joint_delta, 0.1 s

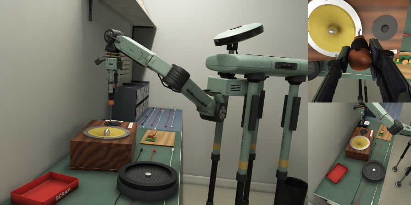R joints -36 117 71 70 69 115 -27, 755 -34 321, 0 0 -100, -27 -96 0, 31. Torso joints 611. Base. Camera 865 1229 462, -25 -96 -15, -97 24 7

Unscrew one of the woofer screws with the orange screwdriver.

R500495492503506504803469 B500500500
